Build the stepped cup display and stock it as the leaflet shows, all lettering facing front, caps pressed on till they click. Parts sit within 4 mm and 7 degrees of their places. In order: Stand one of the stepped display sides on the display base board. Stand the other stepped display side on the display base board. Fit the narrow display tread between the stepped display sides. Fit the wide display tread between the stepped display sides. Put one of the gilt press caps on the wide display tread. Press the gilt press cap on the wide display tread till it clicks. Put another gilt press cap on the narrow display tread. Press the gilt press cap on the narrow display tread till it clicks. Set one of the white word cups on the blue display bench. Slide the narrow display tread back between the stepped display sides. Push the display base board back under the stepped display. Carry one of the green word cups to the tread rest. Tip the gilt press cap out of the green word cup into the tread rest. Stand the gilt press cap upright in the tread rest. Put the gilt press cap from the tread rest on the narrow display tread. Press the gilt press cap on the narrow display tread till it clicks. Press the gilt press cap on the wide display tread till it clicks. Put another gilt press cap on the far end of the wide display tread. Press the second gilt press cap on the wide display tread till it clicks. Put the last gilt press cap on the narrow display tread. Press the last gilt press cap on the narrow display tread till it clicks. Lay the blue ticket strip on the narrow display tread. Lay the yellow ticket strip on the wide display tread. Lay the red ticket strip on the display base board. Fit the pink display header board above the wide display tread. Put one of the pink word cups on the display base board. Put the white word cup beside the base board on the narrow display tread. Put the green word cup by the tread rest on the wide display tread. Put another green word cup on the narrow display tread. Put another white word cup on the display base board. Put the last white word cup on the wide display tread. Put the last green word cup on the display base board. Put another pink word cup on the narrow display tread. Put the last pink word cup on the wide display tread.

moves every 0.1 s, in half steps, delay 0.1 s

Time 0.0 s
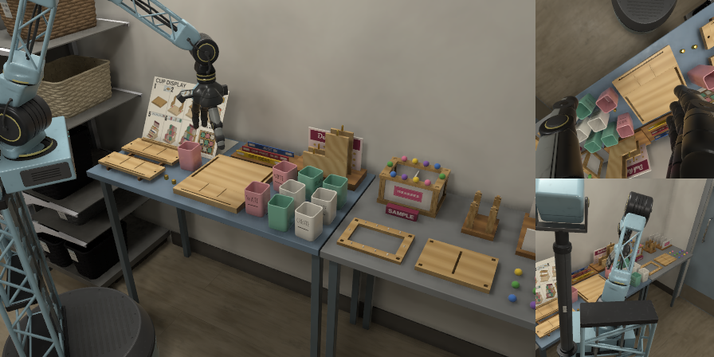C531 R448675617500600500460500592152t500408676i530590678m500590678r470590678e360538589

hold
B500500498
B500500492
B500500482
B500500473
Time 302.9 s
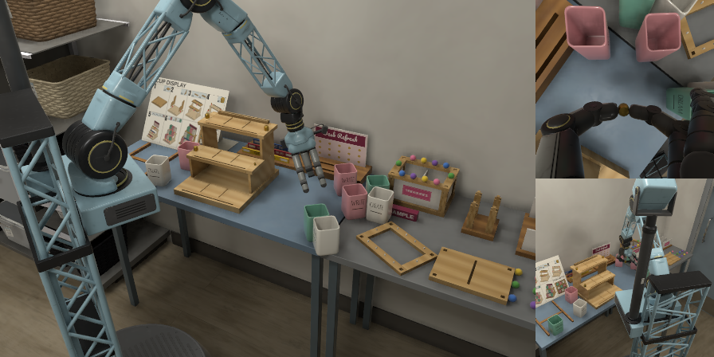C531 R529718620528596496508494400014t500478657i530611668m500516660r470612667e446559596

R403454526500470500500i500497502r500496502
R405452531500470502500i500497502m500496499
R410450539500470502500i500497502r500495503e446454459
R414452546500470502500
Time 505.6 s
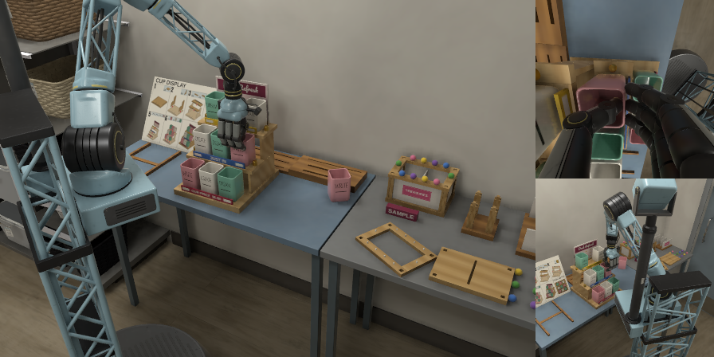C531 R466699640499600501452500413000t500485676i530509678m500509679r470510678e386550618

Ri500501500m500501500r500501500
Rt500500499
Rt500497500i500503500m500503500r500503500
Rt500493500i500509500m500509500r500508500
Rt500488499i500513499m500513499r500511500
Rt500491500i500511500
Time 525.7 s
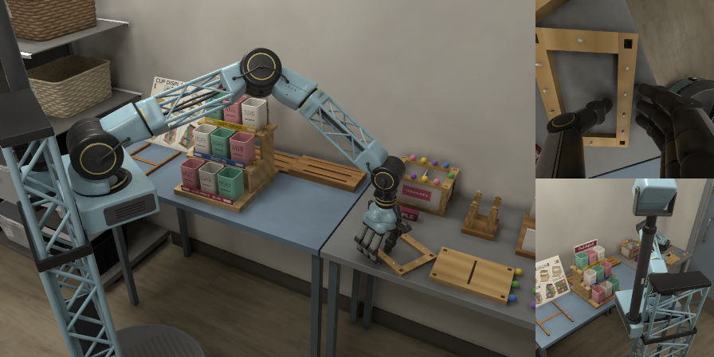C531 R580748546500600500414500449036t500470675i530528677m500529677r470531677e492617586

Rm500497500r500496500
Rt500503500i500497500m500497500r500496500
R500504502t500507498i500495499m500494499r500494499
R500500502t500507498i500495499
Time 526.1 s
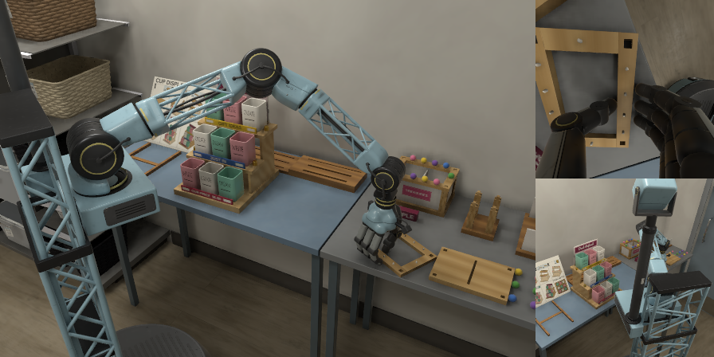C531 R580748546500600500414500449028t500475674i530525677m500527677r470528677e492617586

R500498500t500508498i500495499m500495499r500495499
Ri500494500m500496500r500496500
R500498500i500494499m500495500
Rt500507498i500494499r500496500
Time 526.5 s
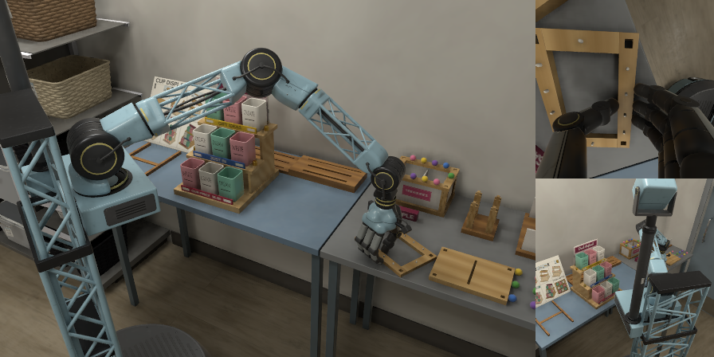C531 R580748546500600500414500449022t500478673i530523677m500523677r470524676e492616586

Rt500508498i500493498m500495499r500495499
Rt500509498m500495499
R498500500500498500500
R496500501500496500500r500495499
R494500503500490500500i500493498m500494498
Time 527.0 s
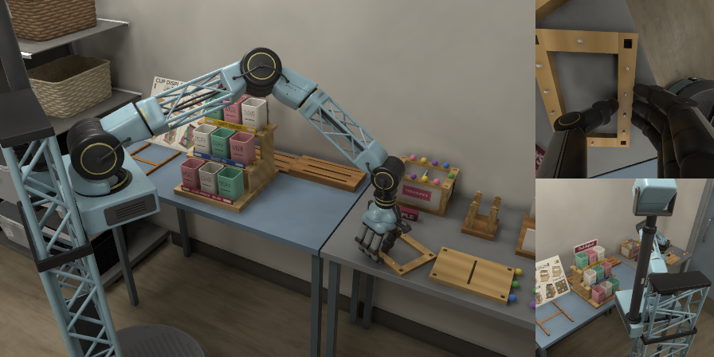C531 R580748546500600500414500449021t500478674i530522677m500522677r470523677e492616586

R493500505500484500500t500510497r500495499
R489500506500480500500
R487500508500476500500
R485500510500472500500
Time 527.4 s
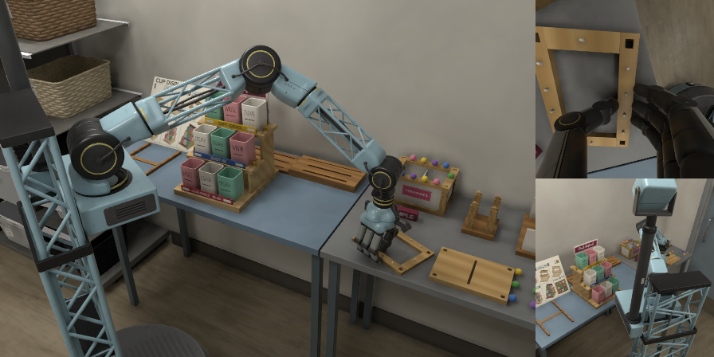C531 R579748547500600500420500441020t500478674i530522678m500522677r470522677e491614586

R485500510500470500500
R485500508500470500500
R485500508500472502500
R485500508500474502500e495492507
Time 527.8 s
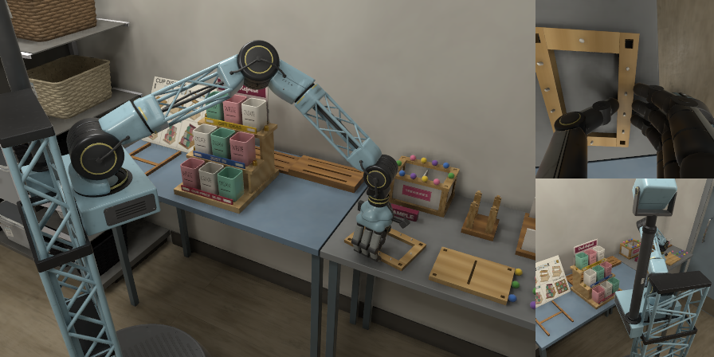C531 R576748549501600501434501425020t500478674i530522678m500522677r470522677e490610585

R489500508500478500500e495492507
R491500505498484500500
R494500501498488500500
R496500503
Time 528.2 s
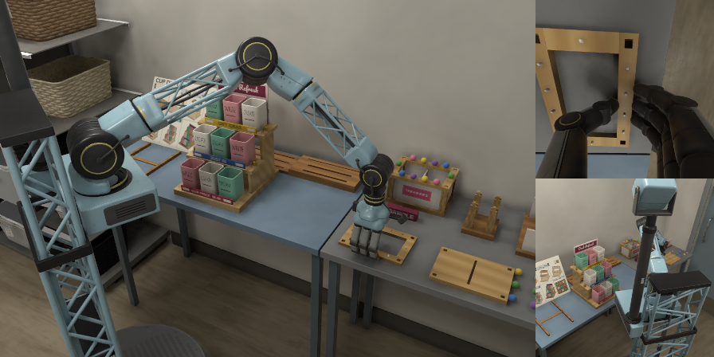C531 R573748550500600500446501416020t500478675i530522678m500522677r470522677e489608586

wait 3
Rt500505498i500496499m500497499r500498499
Rt500499500i500499500m500499500r500499500
Ri500501500m500501500r500501500
hold
Rt500499500i500501500m500501500r500501500
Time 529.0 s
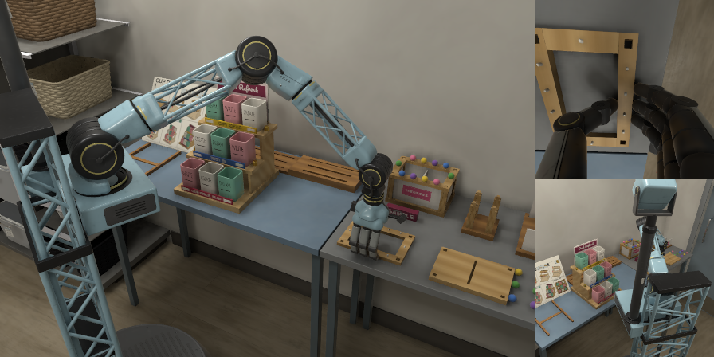C531 R572748550500600500449500414023t500477675i530523678m500523678r470524678e489608586

Ri500502500m500502500r500502500
Rt500494500i500505500m500505500r500505500
Rt500491501i500506500m500506500r500506500
Ri500505500
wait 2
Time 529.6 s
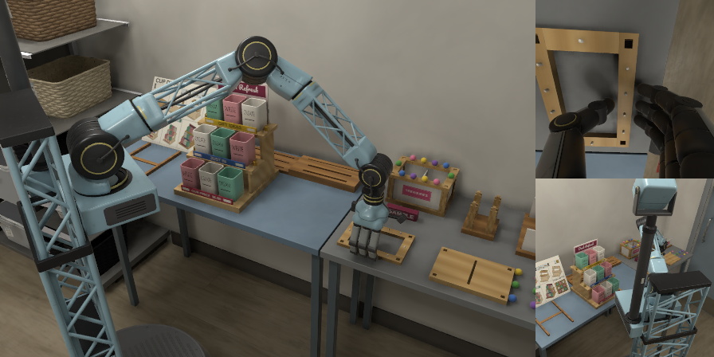C531 R572748550500600500449500414036t500470675i530529678m500529678r470529678e489608586

Ri500501500m500501500
Rt500498500
Rt500498501
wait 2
R500478500t500494500i500504500m500504500r500504500
R500454500t500490500i500507500m500508500r500508500
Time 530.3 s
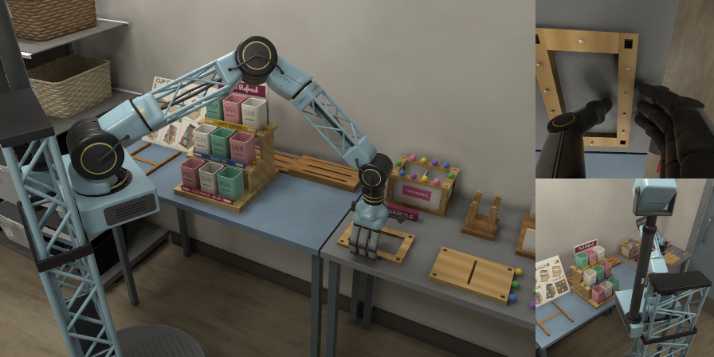C531 R572747550500600500449500414040t500467676i530531678m500531678r470530678e489608586

R502440500t500489500i500510500m500510500r500511500
R506444497500500498500t500490500i500511500m500511500r500512500
R527442490497498494500t500490500i500512500m500511500r500512500
R550440481495498493500t500489500i500512500m500512500r500512500
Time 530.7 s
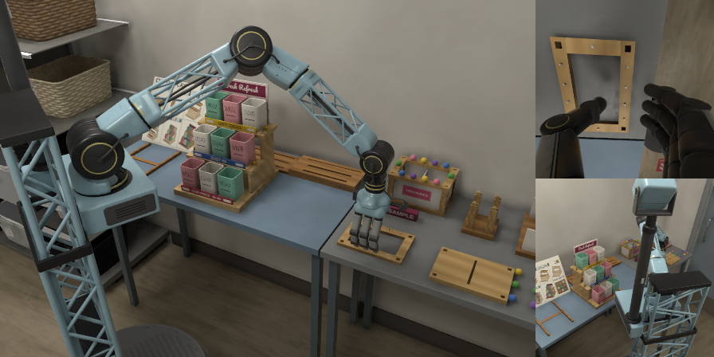C531 R574736550502600500449501414062t500456676i530541678m500542678r470542678e486601587

R579456473495500493500t500488500i500512500m500512500r500512500
R598482464495500493500t500488500i500512500m500512500r500512500
R607498459495500491500t500487500i500512500m500512500r500512500
R607498459494500489500t500487500i500512500m500512500r500511500
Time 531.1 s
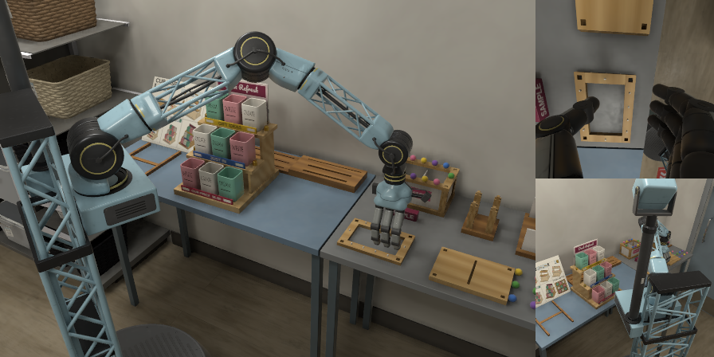C531 R591728544507600496449500414089t500443676i530556678m500556678r470556678e489604583

R606496461494500489500t500487500i500512500m500512500r500511500
R606498461494500489500t500487500i500512500m500512500r500511500
R598500462494500489500t500488500i500511500m500511500r500512500
R588500466496500488500t500488500i500511500m500511500r500512500
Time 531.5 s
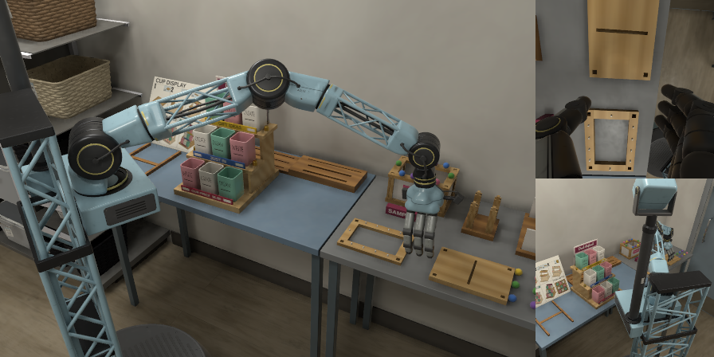C531 R613727535513599491449499414119t500428677i530571679m500571678r470570678e497620572

R567504475t500489500i500511500m500511500r500512500
R548514483499500494500t500489500i500511500m500510500r500510500
R529524490t500489500m500507501r500506501
R518528496i500507500m500507500r500507500
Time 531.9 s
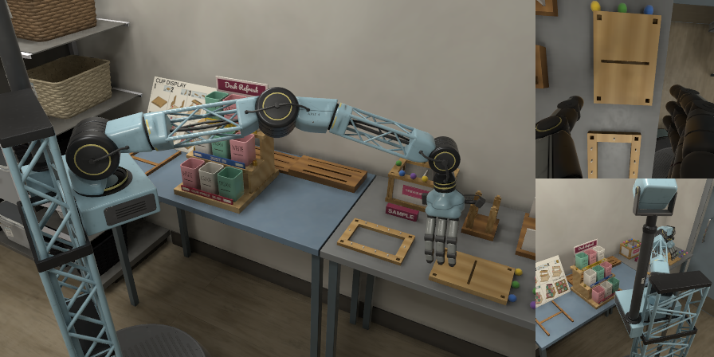C531 R626729531517598489449499414149t500413677i530586678m500585678r470586678e503638557

R508526497t500494500m500505500
R504518497t500497499
hold
R500500500
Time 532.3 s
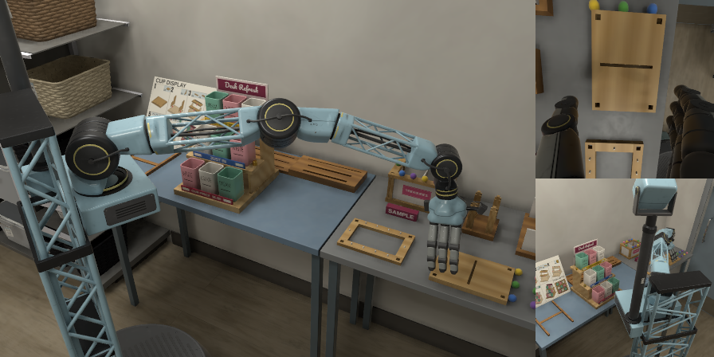C531 R628733530518598489449500414152t500408676i530590678m500591678r470591678e504642555

hold
hold
hold
Rt500497498i500503498m500503498r500503498
Rt500489493i500512493m500512493r500512493
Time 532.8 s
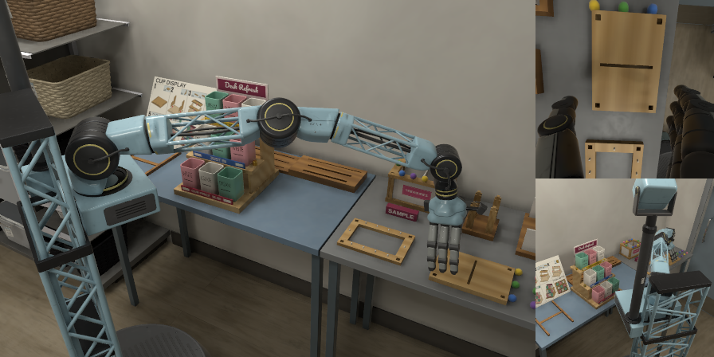C531 R628733530518598489449500414152t500407676i530590678m500591678r470591678e504642555

Rt500480486i500520488m500520488r500521488
Rt500477483i500521487m500521487r500524485
Rt500481485i500518487m500518487r500518487
Rr500510492
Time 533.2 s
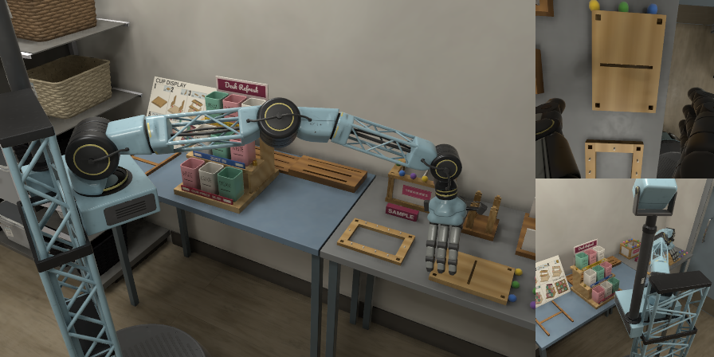C531 R628733530518598489449500414152t500389663i530610667m500610667r470612665e504642555

Ri500506495
hold
Rt500501501i500499501m500499501r500499501
R500504500t500505505i500494503m500495503r500495503
R500506500t500509508i500491506m500491506r500491506
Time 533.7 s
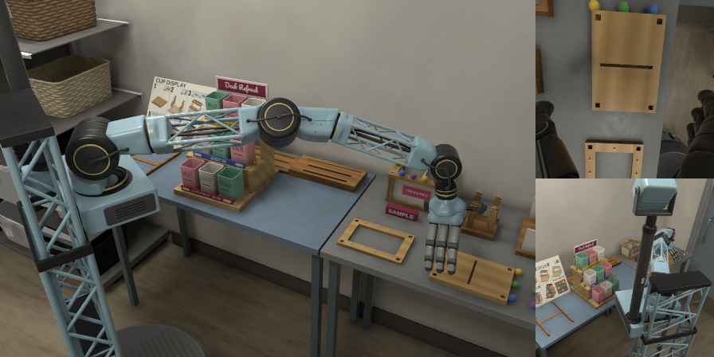C531 R628733530518598489449500414152t500381656i530617661m500617661r470618660e504642555

R500510500t500511509i500489507m500489507r500489507
R500508500t500512509i500489508m500489507r500489507
R498510500t500512509i500490507m500490506r500491505
R500510500t500511508i500489507m500490507r500491506
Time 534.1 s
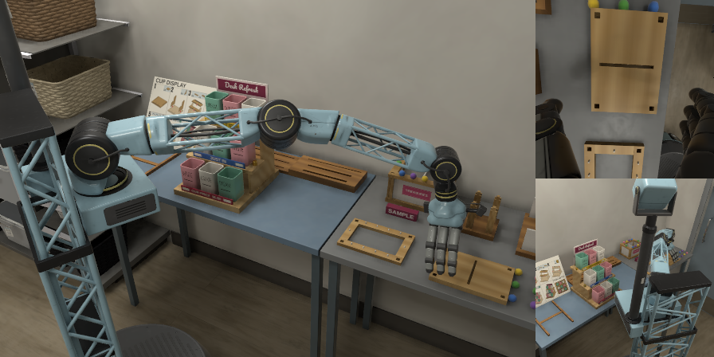C531 R628735530518598489449500414152t500392666i530605669m500605669r470606668e504643555

R500516498t500510507i500495504m500490507r500491507
R500522498t500505503i500496503m500497502r500492506
R500524498500502500500t500505503i500496503m500496503r500496503
R500522498t500501501i500498501m500499501r500498501
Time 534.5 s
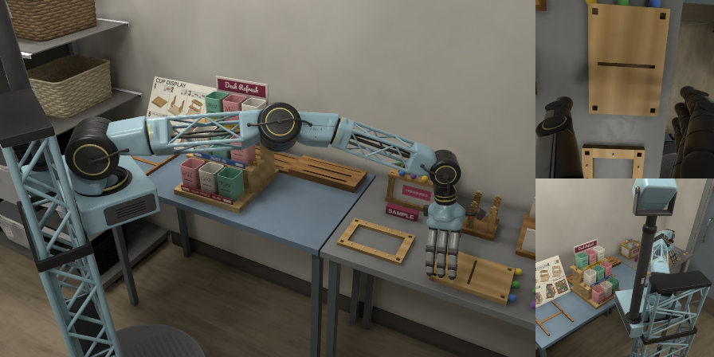C531 R628738530518598489449500414152t500401672i530598674m500596675r470598674e504645555

R500514498t500505503i500497501m500497502r500497501
Rt500501501m500498501r500498501
Rt500501500
hold
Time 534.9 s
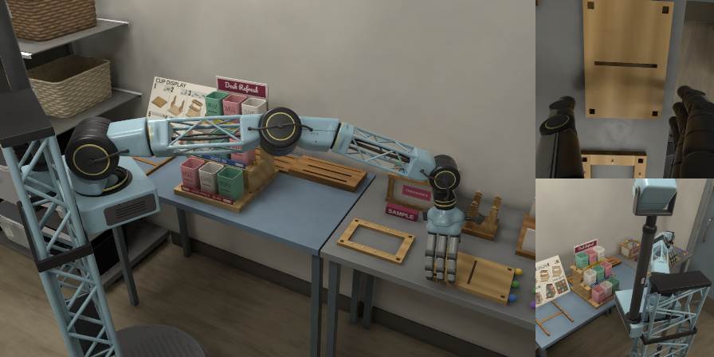C531 R628741530518598489448500414152t500404674i530594676m500594676r470594676e504648554

hold
R500510500
R500522500
R498528500
R500522500
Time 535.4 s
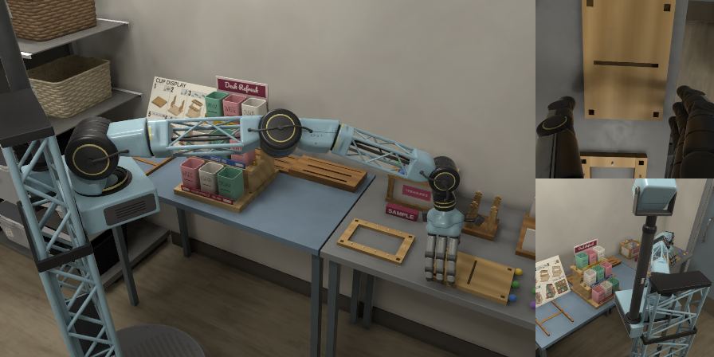C531 R628743530518598489448500414152t500404674i530594676m500594676r470594676e504650553

R500514500
R500512500
hold
R498502500
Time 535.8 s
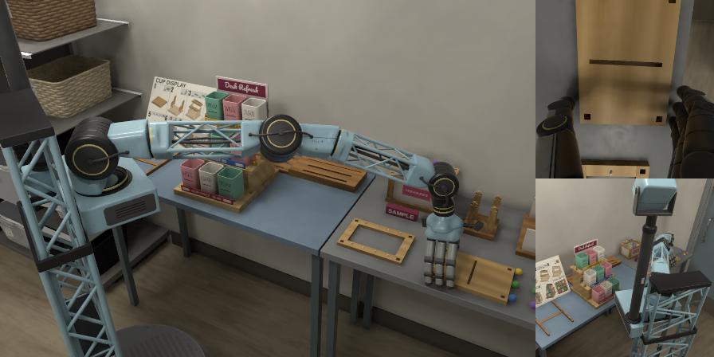C531 R628747529518598489448500414152t500404674i530594676m500594676r470595676e504653552

hold
R500502500
hold
Ri500501500m500498501r500497501
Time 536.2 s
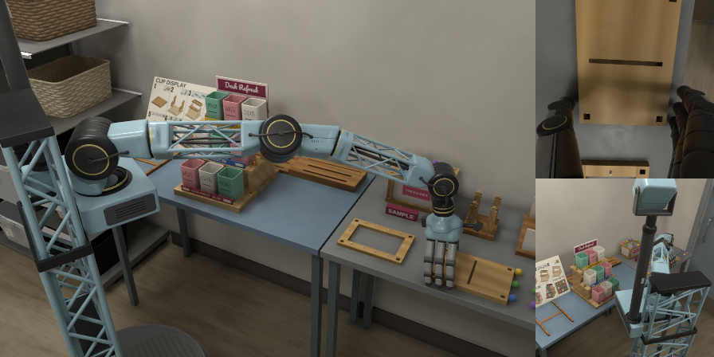C531 R628747529517598489449499414152t500404674i530594676m500594676r470594676e504653552

Rt500503502i500497502m500494502r500494502
R500500500t500504502
Rt500505502i500495502r500495502
Rt500504501i500495501m500495500r500497502
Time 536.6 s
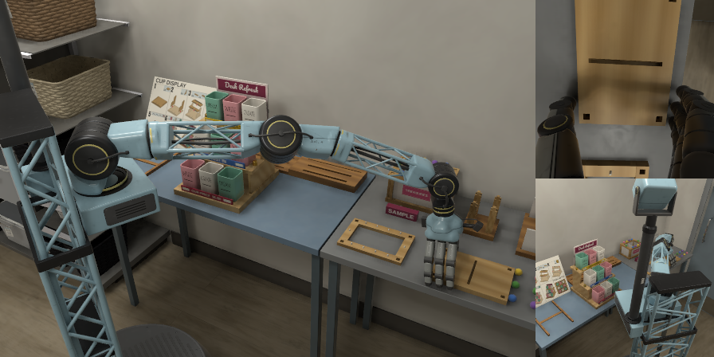C531 R627747529517598489449499414152t500405675i530592677m500590678r470593676e504653552

Rm500495500
Ri500495500m500495500r500496501
Rt500503500i500496500m500495500r500494501
Rt500505500i500496500m500499500
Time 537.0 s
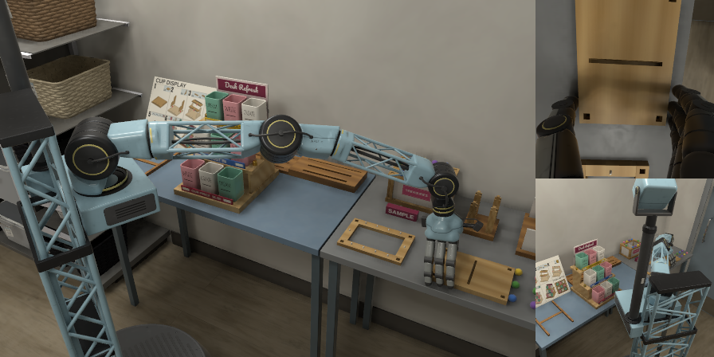C531 R627747529517598489449499414151t500410676i530585678m500584678r470593677e504653552

Rt500501500i500496500m500501500r500498502
Rt500499500i500496500r500495502
Ri500501500r500491502
Ri500501500r500496501
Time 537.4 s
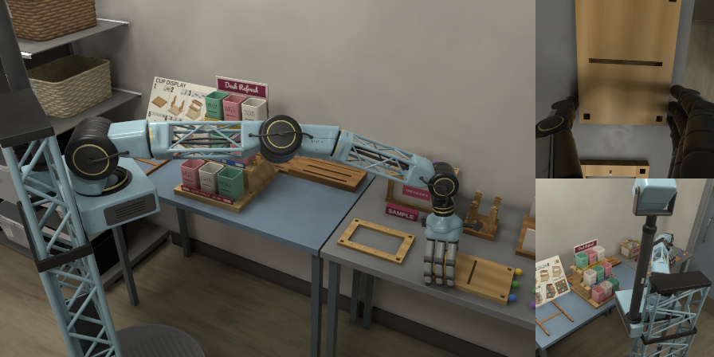C531 R627747529517598489449499414151t500410675i530583678m500585678r470592677e504653552

Rr500496501
Rr500493501
Rr500492501
Rr500491501
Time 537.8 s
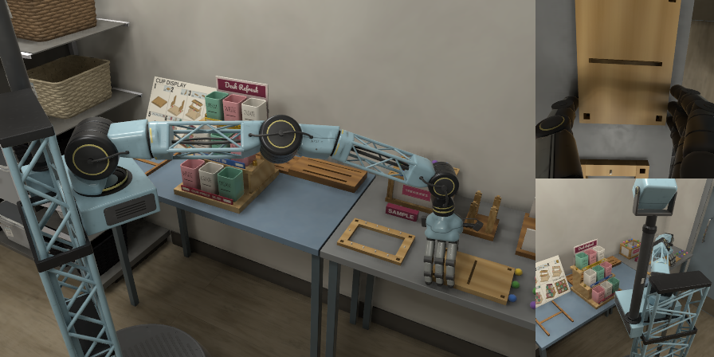C531 R627747529517598489449499414152t500410676i530584678m500585678r470589676e504653552

Rr500491502
Rr500490502
Rr500490502
hold
Rr500491501
Rt500503501i500498500m500498500r500495502
Rt500510504i500495502m500495502r500492503
Rt500516505i500492502m500492502r500488504
Rt500518505i500491502m500491503r500486504
